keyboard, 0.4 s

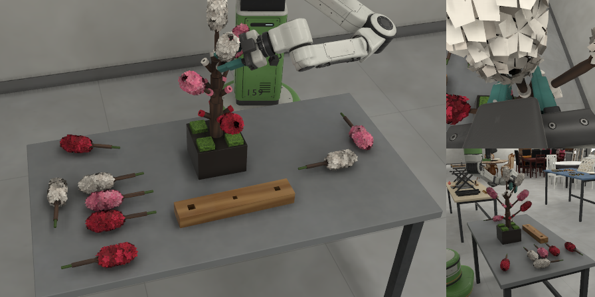R 2 895 1475, -91 42 4, -23 -56 79, 32. Base. Camera 2005, 1 63 77, 100 -1 0

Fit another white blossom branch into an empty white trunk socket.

> d31 r8
